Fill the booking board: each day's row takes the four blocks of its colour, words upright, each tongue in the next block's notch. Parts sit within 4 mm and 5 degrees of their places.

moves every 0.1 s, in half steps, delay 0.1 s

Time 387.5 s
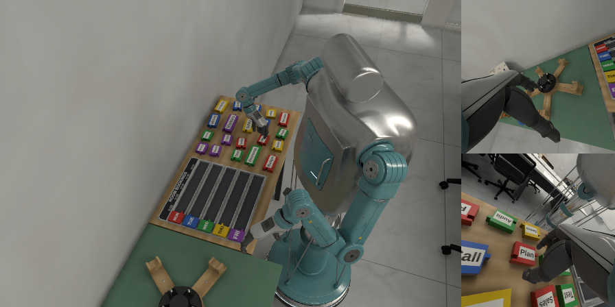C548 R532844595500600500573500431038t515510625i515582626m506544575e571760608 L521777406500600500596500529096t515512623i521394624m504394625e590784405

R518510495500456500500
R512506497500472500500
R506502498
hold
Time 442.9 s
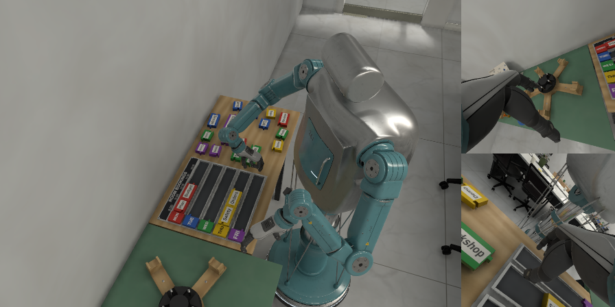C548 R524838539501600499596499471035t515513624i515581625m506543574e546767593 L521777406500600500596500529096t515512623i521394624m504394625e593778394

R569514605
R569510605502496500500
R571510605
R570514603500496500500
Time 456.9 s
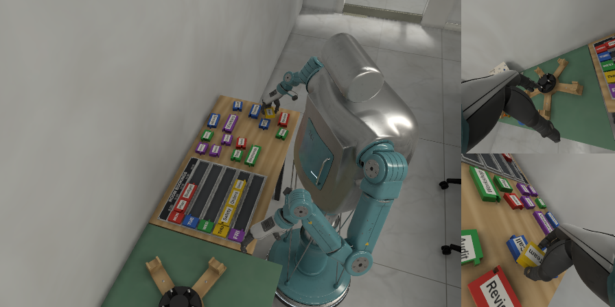C548 R545841629500600501402500482028t516517624i515577625m507544565e614755598 L521777406500600500596500529096t515512623i521394624m504394625e593779394

R468500410498428500500
R468500412500428500500e460498525
R468500412500430500500
R468498412498430500500
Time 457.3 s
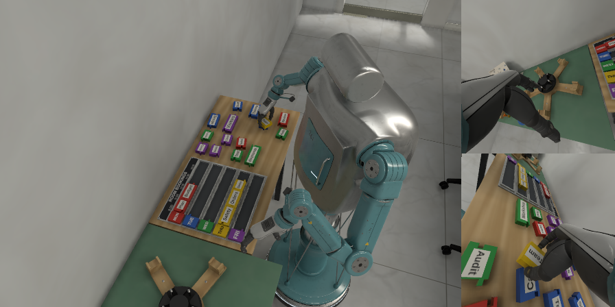C548 R537841608500600501428501431029t516517624i515577625m507545563e605755603 L521777406500600500596500529096t515512623i521394624m504394625e593778394

R468498412498430500500
R466500412498430500500
R466500412500430500500
R468500412500430500500
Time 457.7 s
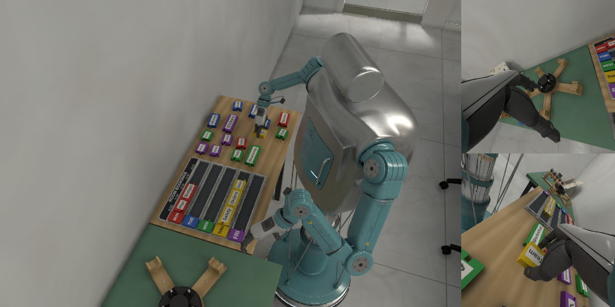C548 R531841592500600500466500406029t516517624i515577625m507545563e596756606 L521777406500600500596500529096t515512623i521394624m504394625e593778394

R470498410498430500500
R468498412498430500500
R468498412500432500500
R468500412500432500500
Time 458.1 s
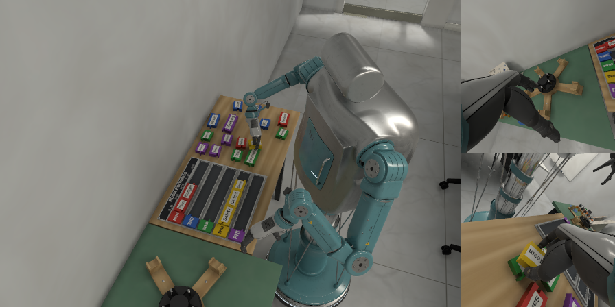C548 R524841573500600500517500401029t516517624i515577625m507545563e578760607 L521777406500600500596500529096t515512623i521394624m504394625e593778394

R468500412500430500500
R468502412498430500500
R468504410498430500500t499516497i502484497
R468508412500432500500
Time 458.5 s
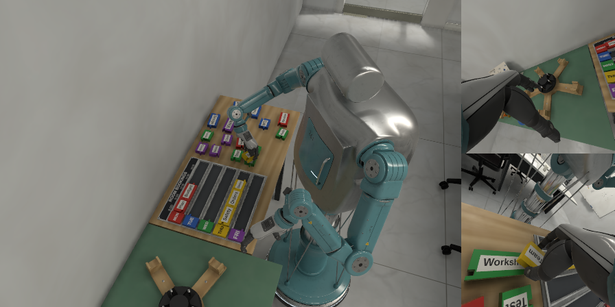C548 R518841555500600500563500422029t516517624i515577625m507545563e558767599 L521777406500600500596500529096t515512623i521394624m504394625e593778394

R469510420500438500500
R474510432500448500500
R481508451500462500500t502515498
R488504471500478500500
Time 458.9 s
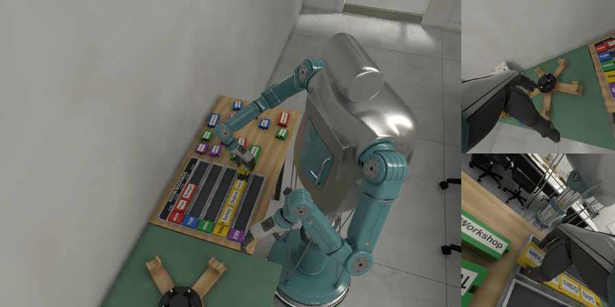C548 R511843538500600500590500457029t514517624i515577625m507545563e542773582 L521777405500600500596500529096t515512623i521394624m504394625e593778394

R495502488500490500500
hold
hold
hold
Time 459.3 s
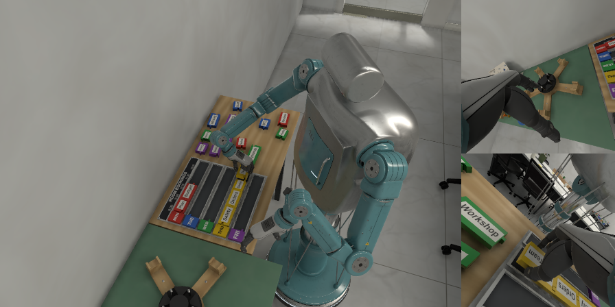C548 R510844534500600500595500467029t515517624i515576625m507545563e539774577 L521777406500600500596500529096t515512623i521394624m504394625e593778394

R502502500500502502500
R504506500500504502500
R504508502
R502510502
R500512500
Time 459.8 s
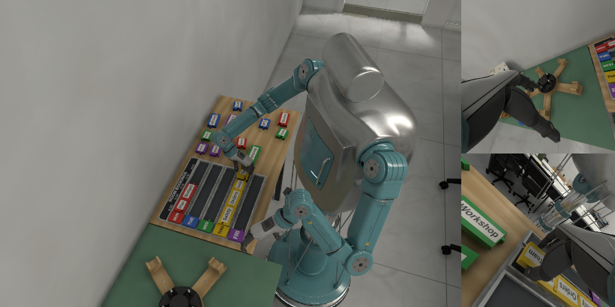C548 R510845534499600500594501466029t515517624i515576625m507545563e540774577 L521777406500600500596500529096t515512623i521394624m504394625e593778394

R500512498
R498512498
R498512500
R500512500
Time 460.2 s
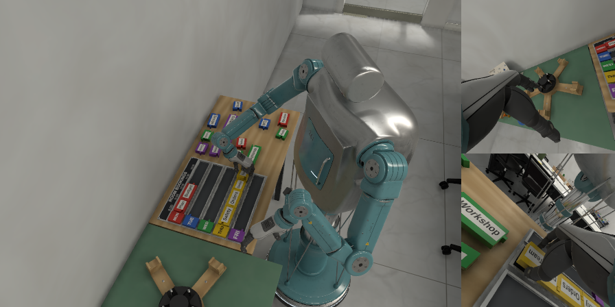C548 R510847534500600500594500466029t515517624i515576625m507545563e540775576 L521777406500600500596500529096t515512623i521394624m504394625e593778394

R500512500
R500510498
R500510498
R500510500
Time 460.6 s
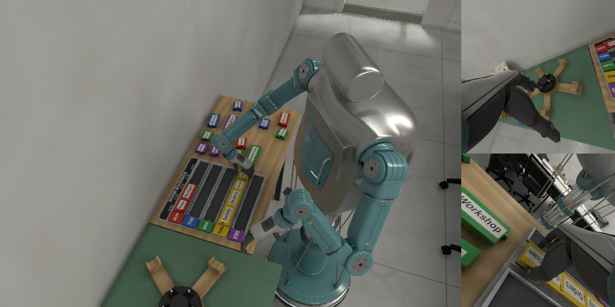C548 R510850534499600500594500466029t515517624i515576625m507545563e539775575 L521777406500600500596500529096t515512623i521394624m504394625e593778394

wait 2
R500500500
hold
Rt502517497
hold
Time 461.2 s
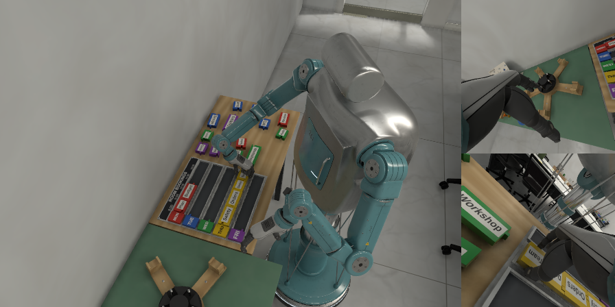C548 R510851534499600500594500466029t515516624i515576625m507545563e539776574 L521777406500600500596500529096t515512623i521394624m504394625e593778394

Rt501513498i501489498
Rt500504500i500496500
Rt500499500i500501500
Rt500499500i500501500
Rt500498500i500502500
Rt500498500i500502500
Rt500497500i500503500
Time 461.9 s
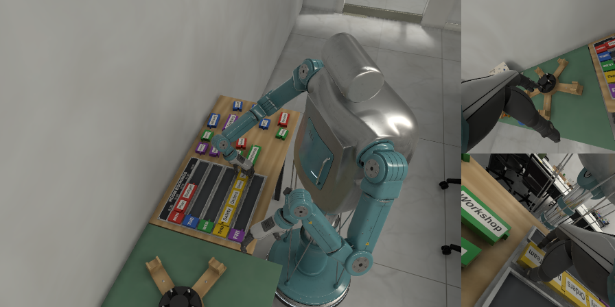C548 R510851534499600500594501466032t515514624i515578625m507545563e539776574 L521777406500600500596500529096t515512623i521394624m504394625e593778394

hold
R500496500t500499500i500501500m500499503
R500478500m500499507
R502460502500502500500m500498507
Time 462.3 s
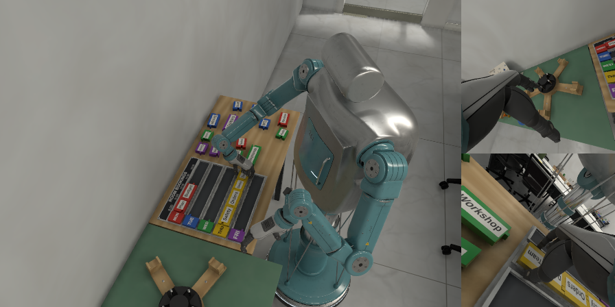C548 R510850534499600500594501466036t515512624i515581625m507544564e539775575 L521777406500600500596500529096t515512623i521394624m504394625e593778394

R501464510500514500500m500500506
R499476518498530500500m500500505
R498480532498550500500
R497480544500566500500
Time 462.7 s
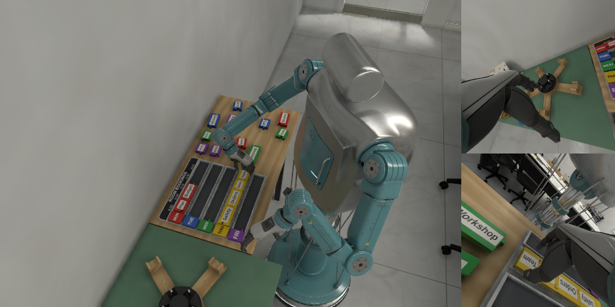C548 R510844536499600500590501456035t515512624i515581625m507543572e542774580 L521777405500600500596500529096t515512623i521394624m504394625e593778394

R499486550500574500500
R499492548498576500500
R499496548498576500500
R497500548498576498500
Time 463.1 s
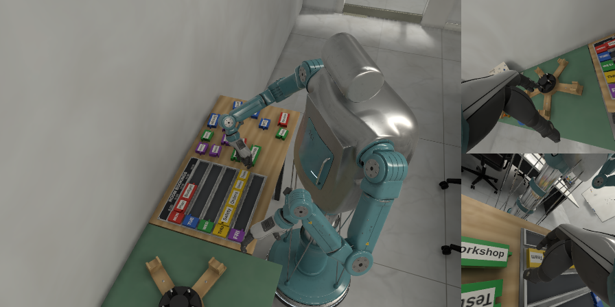C548 R510841546499600500557500418035t515512624i515581625m507543574e553771593 L521777406500600500596500529096t515512623i521394624m504394625e593778394

R497502548500576498500
R499500548500574500500
R499500548500574500500m500500501e577492517
R499502548500576500500
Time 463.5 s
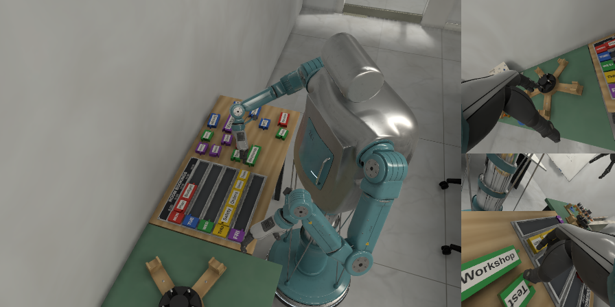C548 R509841556500600500505500400035t515512624i515581625m507543574e567768600 L521777406500600500596500529096t515512623i521394624m504394625e593778394

R499502548500576500500
R499504548500576500500
R497506548500576500500
R499508548500576500500
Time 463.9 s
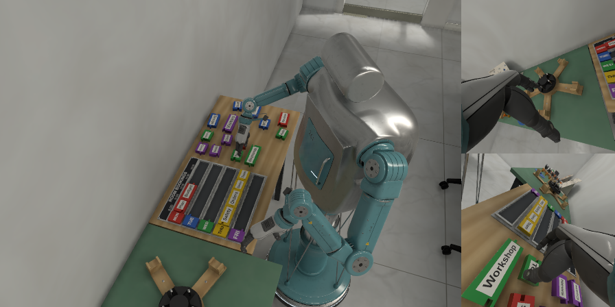C548 R509841566500600499451500413035t515512624i515581625m507543575e583767601 L521777406500600500596500529096t515512623i521394624m504394625e593778394

R499510548502574500500e563520460
R499512548502574500500e558532444
R497514548500576500500e549540429
R497516546500576500500
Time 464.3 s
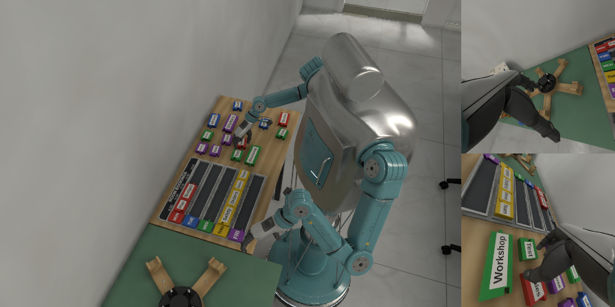C548 R509843576500600500413500451035t515512624i515581625m507543575e596771593 L521777406500600500596500529096t515512623i521394624m504394625e593778394

R497516542500570500500
R500516536502562500500e511536425
R498514528502546498500e503522454
R497508518500530500500e497510480
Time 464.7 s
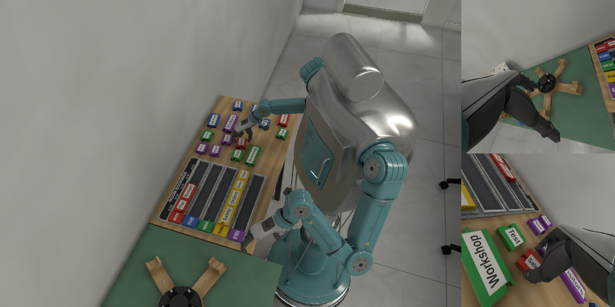C548 R509846586500600499400500500035t515512624i515581625m507543575e601779577 L521777405500600500596500529096t515512623i521394624m504394625e593778394

R497504508500514500500e498504494
R500502500e500502498
hold
hold
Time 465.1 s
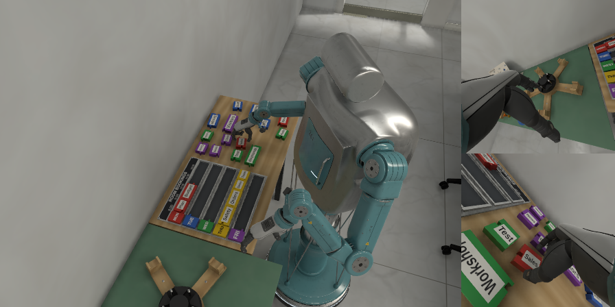C548 R508847588500600500401500513035t515512624i515581625m507543575e601780575 L521777406500600500596500529096t515512623i521394624m504394625e593778394

hold
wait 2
R498500502
hold
R498500500
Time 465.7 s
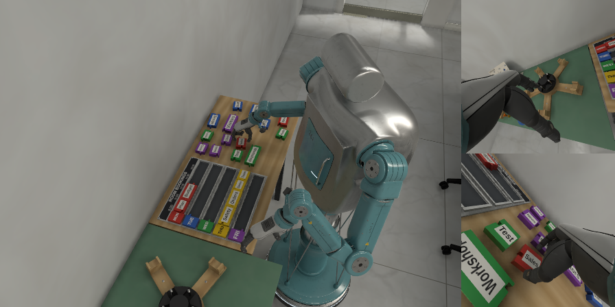C548 R508847588500600500401500513035t515512624i515581625m507543575e601780575 L521777406500600500596500529096t515512623i521394624m504394625e593778394

hold
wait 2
R500506500
R500514500
R500518500
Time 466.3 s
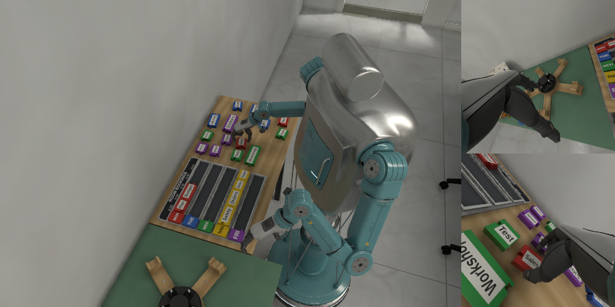C548 R508848588500600500401500513035t515512624i515581625m507543575e601780575 L521777406500600500596500529096t515512623i521394624m504394625e593778394

R500520500
R500518500
R500518500
hold
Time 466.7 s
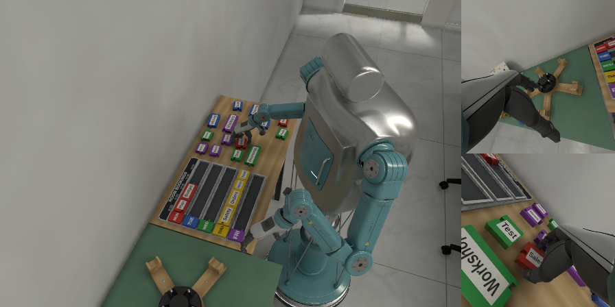C548 R508852588500600500401500513035t515512624i515581625m507543575e599781574 L521777406500600500596500529096t515512623i521394624m504394625e593778394

hold
R500500500
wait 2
Rt500505500i500495500
hold
Ri500495500
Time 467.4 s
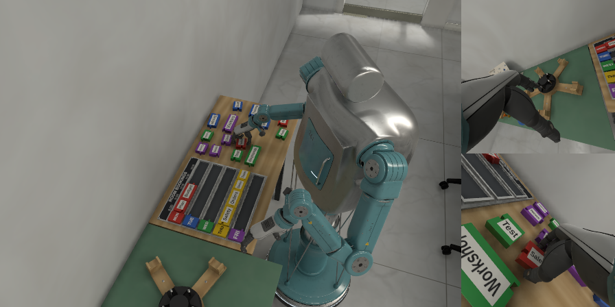C548 R508853588500600500401500513031t515515625i515578625m507543575e599781574 L521777406500600500596500529096t515512623i521394624m504394625e593778394

Rt500501500i500499500
Rt501506499i501493499m500500499
Rt501512498i501488498m500500497
Rt502516498i502485498
Rt501515498m500500497
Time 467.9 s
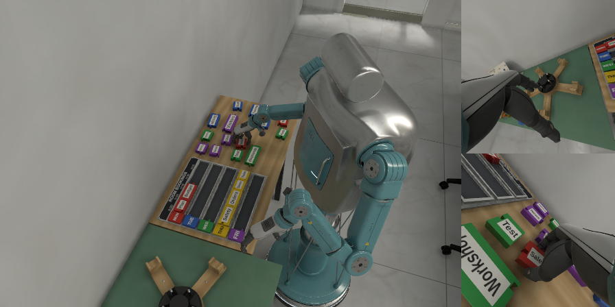C548 R508853588500600500401500513029t515516624i515576625m507543572e599781574 L521777406500600500596500529096t515512623i521394624m504394625e593778394

R500488500t501516497i502484497m500500497
R500464500m500500497
R494452494t501515498m500500497
R485456483500502500500
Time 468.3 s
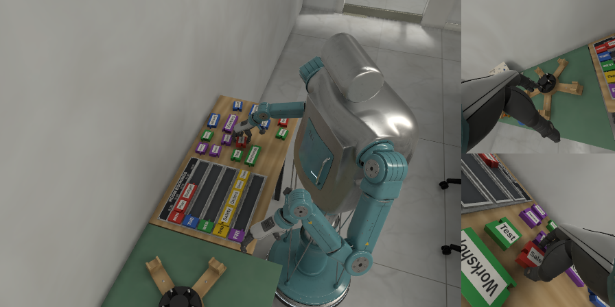C548 R508848588500600500401500513029t515516624i516576625m507544569e600781575 L521777406500600500596500529096t515512623i521394624m504394625e593778394

R464464462500504500500m500500497e478510495
R440470438500506500500e456516493
R425480421500508500500t501516497m500500497e437526478
R419492413500510500500e426528471
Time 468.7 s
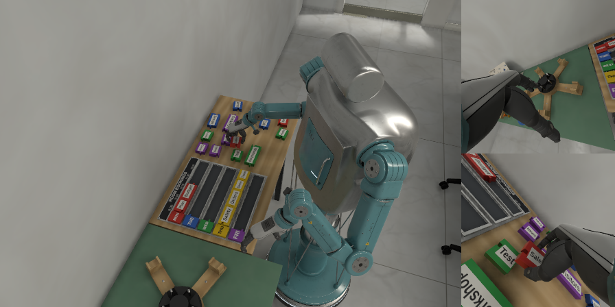C548 R499841578500600500401500516029t515516624i516575625m507544566e596782573 L521777406500600500596500529096t515512623i521394624m504394625e593778394

R418498411500510500500m500501498e418526469
R417498413500508500500e414520468
R419500413500508500500e412512468
R419500413500508500500e410506464
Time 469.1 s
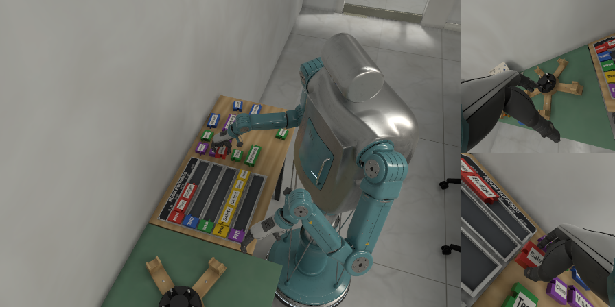C548 R482841560500600500403500523029t515516624i516575625m507544564e579788567 L521777406500600500596500529096t515512623i521394624m504394625e593778394

R420500411500508500500e406500462
R418504411498508500500e405494458
R421508417500508502500e406486460
R431512423500508502500e412478462
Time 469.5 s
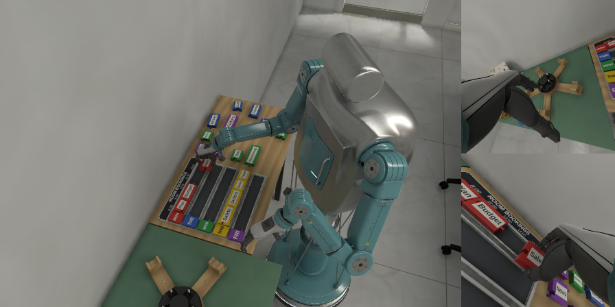C548 R464841541501600500404501529029t515516624i516575625m507545564e559788559 L521777406500600500596500529096t515512623i521394624m504394625e593778394

R444512438500506500500e428478469
R461508457e447480479
R477506476e468488492
Re488494499
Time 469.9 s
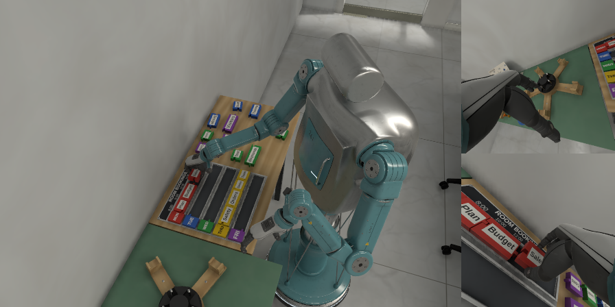C548 R454844530501600500405500533029t515516624i516575625m507545564e544784552 L521777405500600500596500529096t515512623i521394624m504394625e593778394

hold
hold
hold
R500500500500502500500
R502502500
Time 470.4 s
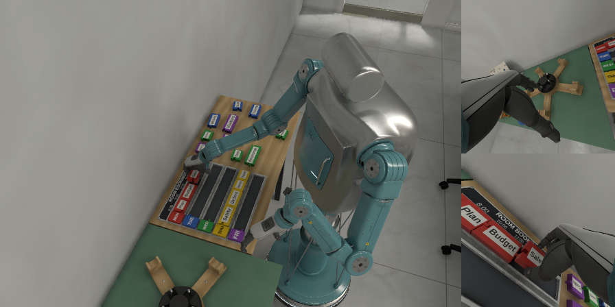C548 R453844529500600500405500532029t515516624i516575625m507545564e542783552 L521777406500600500596500529096t515512623i521394624m504394625e593778394

R502506498500502502500
R502510498
R500512500
R500512500
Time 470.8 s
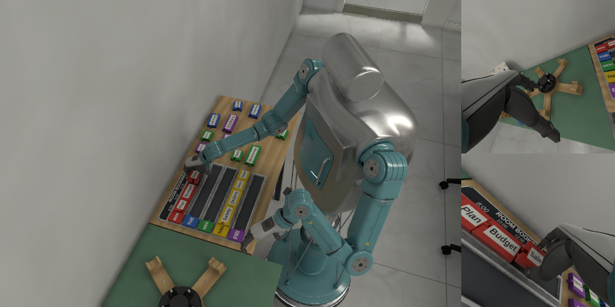C548 R453845529499600500406500534029t515516624i516575625m507545564e542783551 L521777406500600500596500529096t515512623i521394624m504394625e593778394

R500510500
R500510500
R498510500e492496501
R498512498e492496503
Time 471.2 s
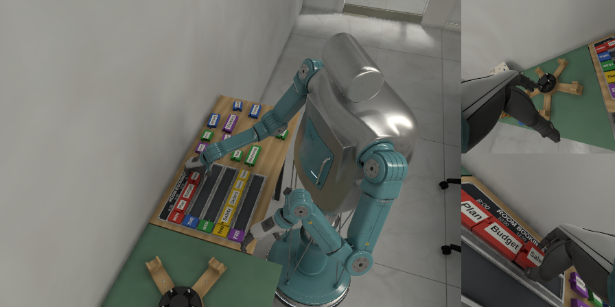C548 R453848529500600500406500534029t515516624i516575625m507545564e542783551 L521777406500600500596500529096t515512623i521394624m504394625e593778394

R500512500e492496503
R500512500e494496502
R500510500e492496501
R500510498e494498502
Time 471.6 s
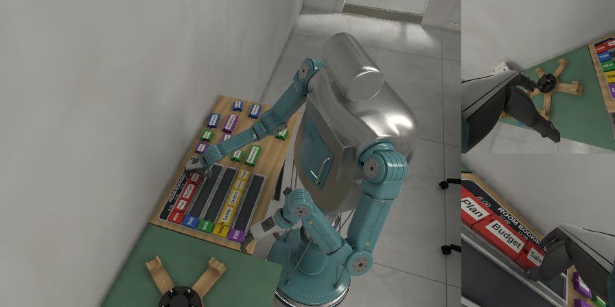C548 R453850529499600500406499534029t515516624i516575625m507545564e541782551 L521777406500600500596500529096t515512623i521394624m504394625e593778394

hold
R500502500
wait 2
Rt501510499i501491499m500500499
Rt500502500i500498500m500500499
Rt500499500i500501500m500500501
Rt500499500i500502500m500500501
